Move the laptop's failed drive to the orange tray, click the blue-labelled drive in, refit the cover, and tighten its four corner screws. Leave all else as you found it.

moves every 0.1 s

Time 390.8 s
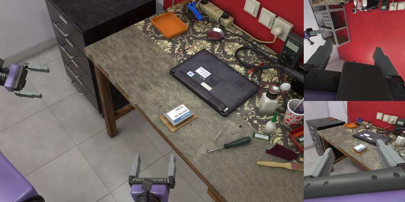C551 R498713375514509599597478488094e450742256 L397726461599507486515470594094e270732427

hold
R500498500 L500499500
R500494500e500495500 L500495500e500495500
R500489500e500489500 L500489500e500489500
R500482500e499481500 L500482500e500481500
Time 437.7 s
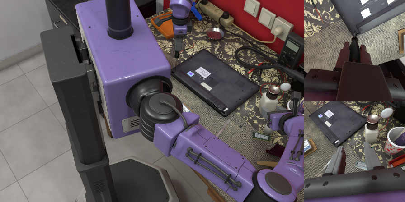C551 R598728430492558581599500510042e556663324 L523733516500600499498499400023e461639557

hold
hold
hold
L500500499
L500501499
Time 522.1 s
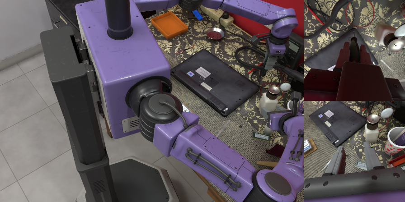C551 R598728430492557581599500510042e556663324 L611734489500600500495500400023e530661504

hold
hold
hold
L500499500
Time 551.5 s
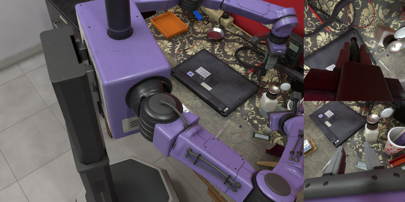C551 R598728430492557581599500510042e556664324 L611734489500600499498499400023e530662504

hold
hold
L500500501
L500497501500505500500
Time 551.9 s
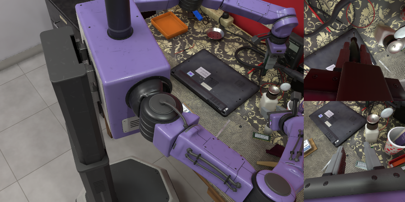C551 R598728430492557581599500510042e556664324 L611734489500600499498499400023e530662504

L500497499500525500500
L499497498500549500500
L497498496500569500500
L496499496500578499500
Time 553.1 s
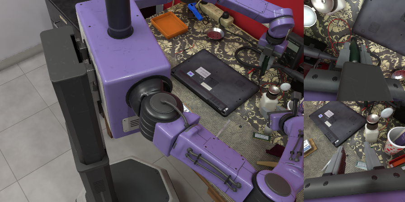C551 R598728430492558581599500510042e555664324 L607733489500600500424500566023e529657509

L497499505500583500500
L499499505500583500500
L500500505500583500500
L501500506500584499500
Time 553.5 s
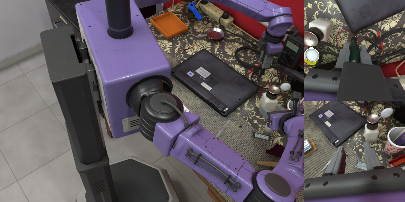C551 R598728430492557581599500510042e555664324 L607733490500600500503500600023e528657511

L502500505500584499500
L503500505500584499500
L504499504500584500500
L505500503500584500500
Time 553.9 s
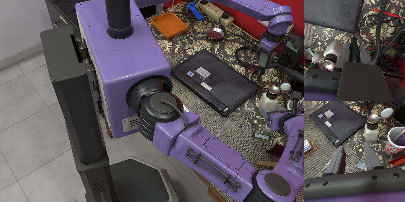C551 R598728430492558581599500510042e555664324 L608733492500600499580500561023e528657511

L505499501500584500500
L505500500500584500500
L505500499500583500500
L505500498500583500500
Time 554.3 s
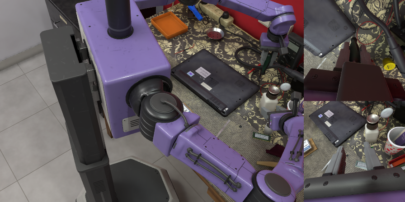C551 R598728430492558581599500510042e555664324 L609733492500600499599500487023e529659508

L504500497500584499500
L503500496500580499500
L502499497500559500500
L501499498500535500500
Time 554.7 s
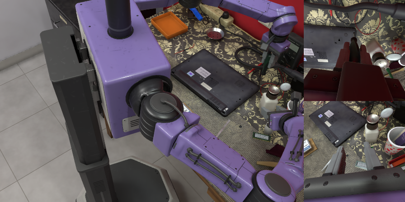C551 R598728430492558581599500510042e555664324 L611733491500600499553500415023e530659505

hold
hold
hold
hold
L500502500
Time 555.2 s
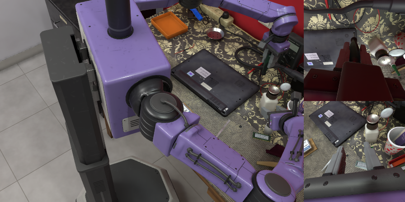C551 R598728430492558581599500510042e555664324 L611733491500600499546500411023e530660504

L500504501500496500500
L499504502500476500500
L498503503500452500500
L497502503500432500500
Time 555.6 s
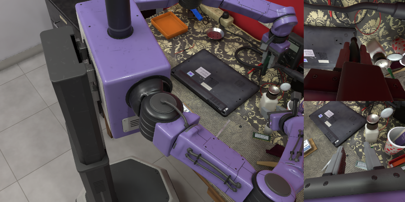C551 R598728430492557581599500510042e555664324 L611734491500600499562500421023e530660505

L496502503500422500500
L496502502500418501500
L495502501500417501500
L495502500500416500500
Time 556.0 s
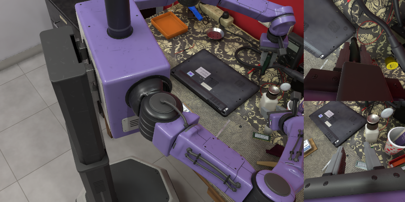C551 R598728430492557581599500510042e555664324 L609734492500600499600500493023e529659507

L495502499500416500500
L495502498500416500500
L496502497500416500500
L497502496500416500500
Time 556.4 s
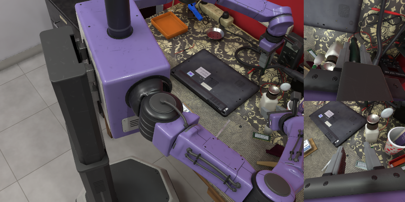C551 R598728430492557581599500510042e555664324 L608734491500600499576500565023e528658510

Re500501500 L498502495500416500500e500497500
L499502495500416500500
L501502495500416500500
L502502495500416500500
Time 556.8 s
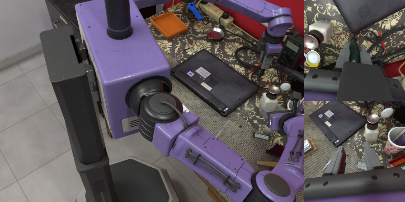C551 R598728430492557581599500510042e555664323 L607734490500600499486501599023e528658510

L503502495500416500500
L504502496501416500500
L505502497501416500500
L506502498500416500500
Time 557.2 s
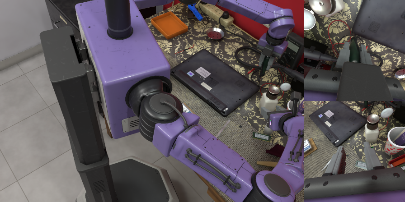C551 R598728430492557581599500510042e555664323 L608734488500600500414500551023e529658508

L506502499500416500500
L506502500500417500500
L506502501500417500500
L505502503500416500500
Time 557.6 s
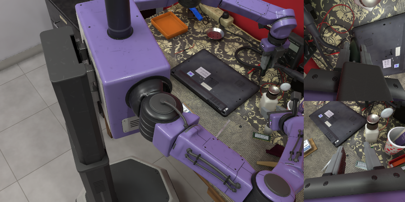C551 R598728430492557581599500510042e555664323 L609734488499600499406499466023e530660505

L505503504501416500500
L504503505501416500500
L503503505501420500500
L502502504501441500500
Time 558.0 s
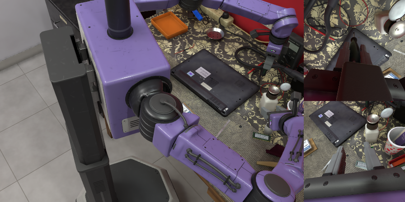C551 R598728430492557581599500510042e555664323 L611734489499600499467499406023e530661504

L502502503500465500500
hold
hold
hold
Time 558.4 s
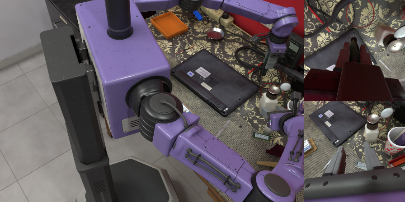C551 R598728430492557581599500510042e555664323 L611734490499600499497499400023e530662503

hold
L500501500
L500499500
L501499499
L502499498
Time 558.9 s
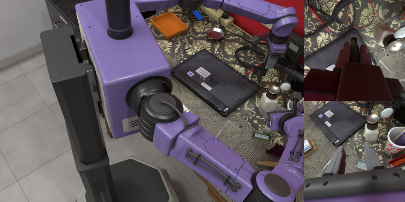C551 R598728430492557581599500510042e555664323 L611734490500600499497499400023e530661504

L503499496
L504498495500504500500
L503492494500524500500
L501485494500548500500
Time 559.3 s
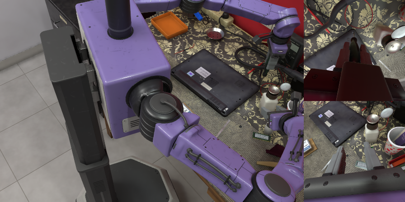C551 R598728430492558581599500510042e555664323 L612733489500600499495499400023e531662501

L496480492500567499500
L491480490500576499500
L484484487500580500500
L479489485500581500500
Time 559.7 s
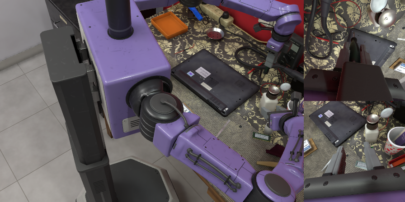C551 R598728430492557581599500510042e555664323 L610727485500600500427500432023e530657505

L476493484500581500500
L474497485499581500500
L474498486499581500500e491482520
L473499487500582500500e492485518
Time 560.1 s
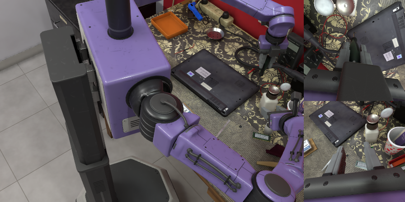C551 R598728430492557581599500510042e555664323 L603726481500600500401500512023e527652512

L474499488500582500500e491485516
L474500489500582500500
L476500490500581500500
L477500492500581500500
